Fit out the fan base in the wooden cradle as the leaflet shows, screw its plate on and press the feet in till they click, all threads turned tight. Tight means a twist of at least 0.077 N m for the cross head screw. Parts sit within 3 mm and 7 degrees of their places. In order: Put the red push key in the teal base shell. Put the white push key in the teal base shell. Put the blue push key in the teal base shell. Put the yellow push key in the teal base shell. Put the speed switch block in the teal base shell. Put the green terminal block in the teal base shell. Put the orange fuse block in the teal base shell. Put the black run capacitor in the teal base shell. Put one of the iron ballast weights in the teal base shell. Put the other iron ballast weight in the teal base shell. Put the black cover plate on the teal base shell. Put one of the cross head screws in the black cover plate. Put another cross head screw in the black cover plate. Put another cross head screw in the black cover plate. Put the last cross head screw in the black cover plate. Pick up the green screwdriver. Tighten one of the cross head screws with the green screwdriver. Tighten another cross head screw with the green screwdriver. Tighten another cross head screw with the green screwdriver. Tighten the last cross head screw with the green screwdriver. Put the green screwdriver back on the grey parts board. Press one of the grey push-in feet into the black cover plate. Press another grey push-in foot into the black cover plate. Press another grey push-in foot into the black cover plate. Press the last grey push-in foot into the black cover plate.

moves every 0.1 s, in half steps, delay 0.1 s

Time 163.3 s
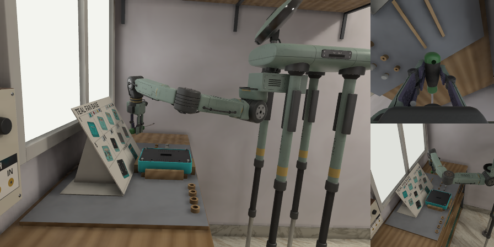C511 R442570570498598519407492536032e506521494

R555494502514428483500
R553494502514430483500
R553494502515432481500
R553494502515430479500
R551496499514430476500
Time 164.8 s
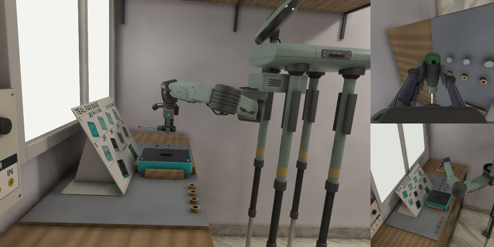C511 R485565568497586551510551414032e540515464

R543488473515440462500
R531484464513440460500
R520480455514440458500
R509478451514442458500
R504478448514442456500
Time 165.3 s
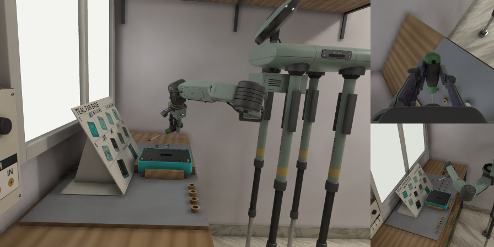C511 R492560558497580560570545444032e559511458

R500476445515444454500
R500472447514446456500
R494468454514450458500
R490470463511454459500
R491494477510462465500
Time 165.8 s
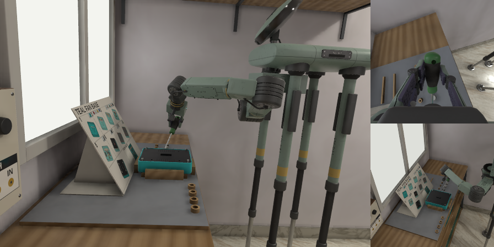C511 R491552545496573569599513491032e572506457

R494518490508472473500
R496518499505484485500
hold
R500500500498500500500
R500500500
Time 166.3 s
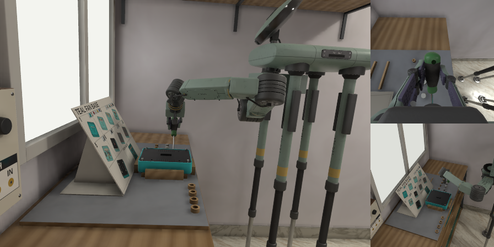C511 R490555544496571571600500505032e572505457

R500498498498500500500
R500488482490500500500e505486503
R502476464482500500500e509480506
R501474459476500499500e505480507
R502478464472500498500e496482507
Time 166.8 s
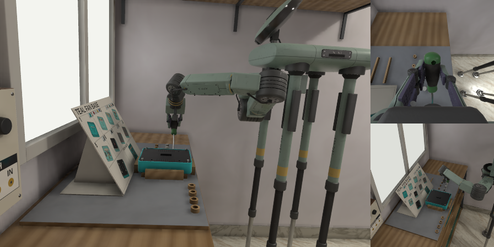C511 R491551538496578563600500505032e573502458

R501480467470500497500e492480508
R501482469472500498500e490482508
R501482467469502499500e488484508
R501484467469502499500e484488507
R501486467472500498500e487490505
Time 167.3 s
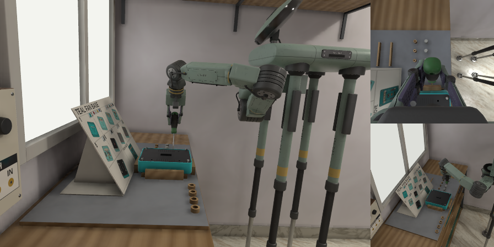C511 R491546529498591541600500505031e571498460

R501488467472500498500e487492505
R502490466469500499500e485494505
R502492466469500499500e483498502
R502494466471500500500e483500502
R502494466472500498500e483500502
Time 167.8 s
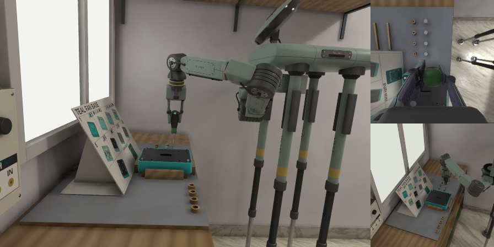C511 R492544520499599517600500505031e566498461

R502496464472500498500e483500502
R501498469474500498500e489492504
R500496490482502500500e490484508
R500490508490498500500e491480510
R500462510496480499500e499468514
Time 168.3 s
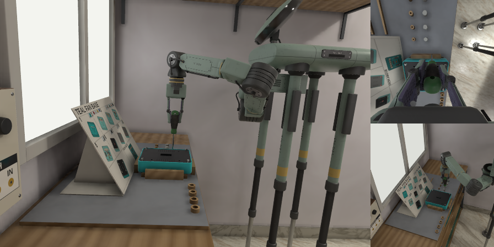C511 R492543515500600499600500506031e563496462

R501434504502462500500e503470513
R506420499504452501500e499488506
R512426494502450500500e498498502
R522452484500454500500e515500497
R536476475500460500500e535508490
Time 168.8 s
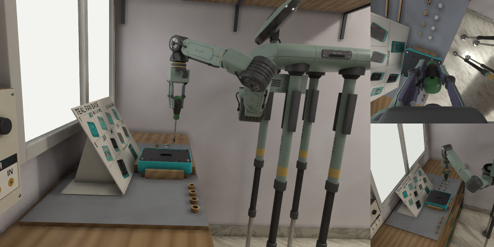C511 R494525514499600500589501545031e564492464

R551492466502460498500e551520481
R556494461502458498500e561518483
R542502470500468500500e550512489
R524510483498482500500e532506495
R510508494500492498500
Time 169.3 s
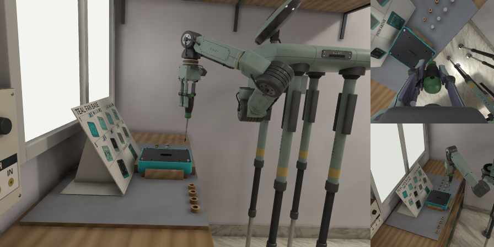C511 R506525506499600500572501570031e577496460

R502504498
hold
hold
R500506502500502500500e506496501
R500512500500504500500e510492502
R500514500500504500500e508496500
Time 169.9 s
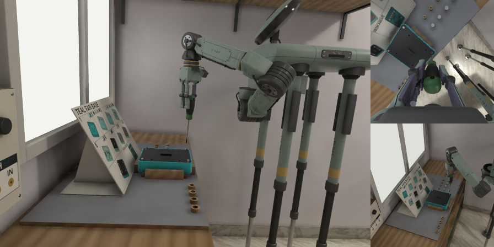C511 R506526506500600501571500570031e578495461

R502514500e504502499
R502516502500504500500e506502499
R500514500e510494502
R500514500e508496502
R500514500e504502499
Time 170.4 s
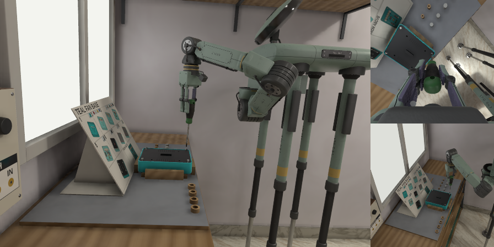C511 R506530506500600501573500568031e580495461

R500514500
R500512500500508500500e502502498
R502508500500548500500e502504498
R502506500500590500500e488526489
R502506498500610498500e484530488
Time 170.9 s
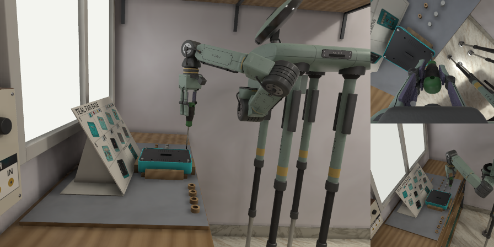C511 R506533507500600501587500549031e579497460

R500506498500616498500e488522491
R503506497500616498500e495512495
R500506498500616500500e498506498
R501506496500614500500e502500500
R500506498498616500500e502496502
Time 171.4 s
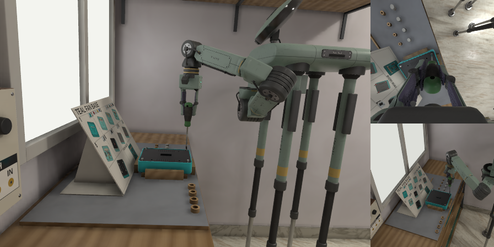C511 R507533506501600501586500449031e578500459

R500506498498616500500e498506498
R498506498498616500500e496506499
R497506495500616498500e502498500
R497506495500616500500e507492504
R498506498500616500500e504498501
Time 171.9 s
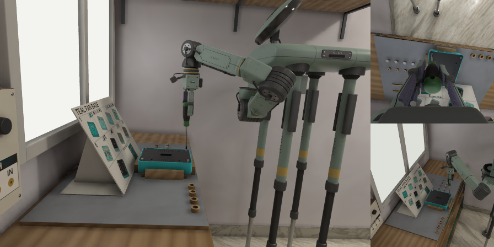C511 R507533505501600500498500400031e578499459

R498506500498618502500e500502500
R496506499498618500500e497506497
R496506499498614500500e498502500
R496506499500614500500e498504498
R498506500500616502500e500506498
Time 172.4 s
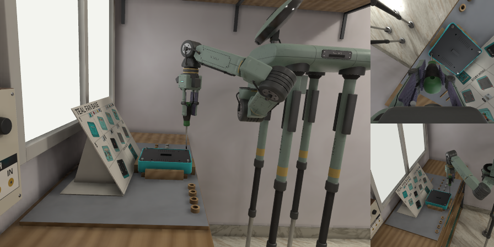C511 R506533505500600499411500454031e578500459

R498506502500614502500e500506498
R498506502500616500500e500502500
R498506502500616500500e506496501
R498506502500616500500e500504498
R500506502500614500500e498508498
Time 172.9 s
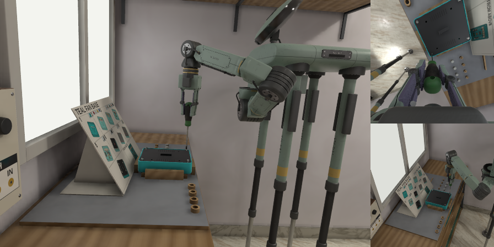C511 R506533506499600500416499555031e578500459

R499506504500616500500e500504498
R500506502500616500500e502502498
R500506502500614500500e491518494
R502506502500616500500e486528491
R502506502500608500500e488526491
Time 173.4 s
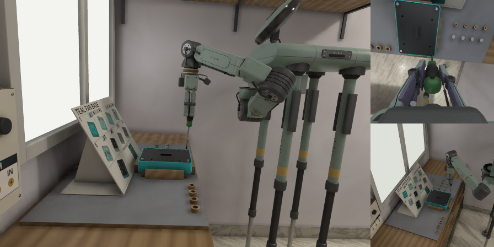C511 R506533506499600500507500600031e576503458

R500504500500568500500
hold
hold
hold
R500500500500496500500
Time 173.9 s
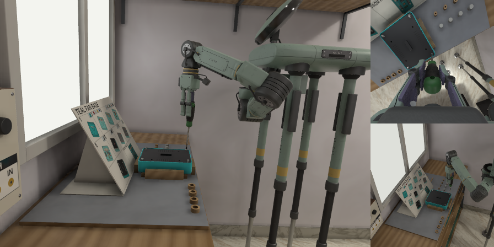C511 R506533506500600501545500589031e574505457

R500496500500482500500e509484504
R498494500500442500500
R498496500500404500500e536442521
R498498500502384502500e531456517
R498500498500380502500e513484507
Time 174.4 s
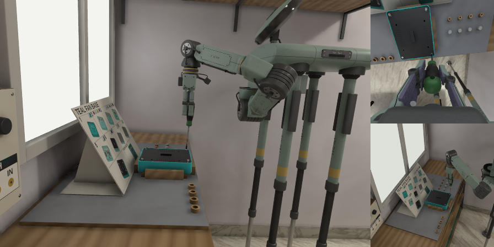C511 R506532506499600500485499599031e580496460

R499500496500380500500e500502500
R500500498500378500500e498502500
R500498498500378502500e502498500
R500500498500380502500e504496501
R501500496502378500500e502498500
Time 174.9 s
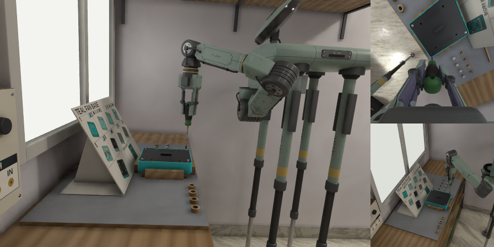C511 R506532506499600499405499530031e580495461

R502500498502378500500e500502500
R502500498500380500500e496504499
R502500498500382500500e498502500
R502500500500380500500e498500500
R502500500500378500500e498502500
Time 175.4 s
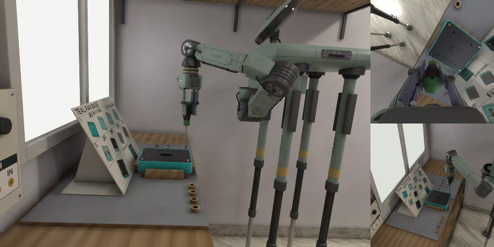C511 R506532505500600499431499427031e580496461

R502500500500378500500e498504498
R502500500500380500500e502498500
R503500503500378500500e503494503
R502500502500376502500e502500500
R502500502500378502500e500500500
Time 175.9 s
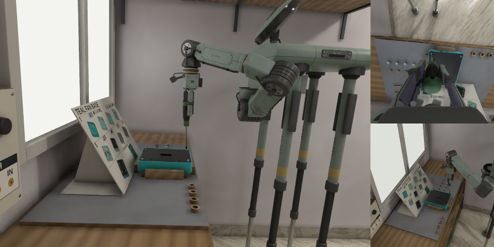C511 R507533506501600500536499407031e581495461

R502500502500382500500e498502500
R500502502500404500500e496504499
R500506502500436500500
R500506500500508500500
R500502498500578500500e483532486
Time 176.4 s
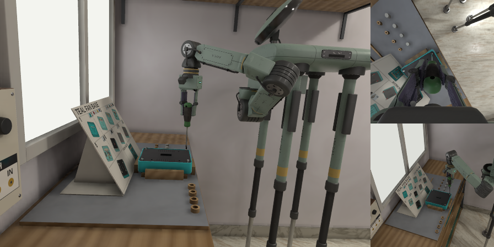C511 R507533506500600500584500446031e580496460

R498502498498612498500e478530487
R499504496500618498500e491514494
R499504496500620500500e502500500
R498504498500620500500e506496501
R498504498498618500500e503494503
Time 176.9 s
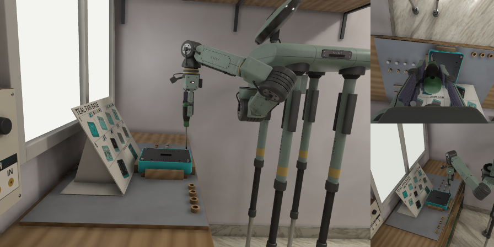C511 R507533505501600500493500400031e578500459

R498504500498618500500e498504498
R498504500500620500500e498506498
R496504499500620500500e502498500
R496504499500618500500e502502498
R496504499500620500500e498506498
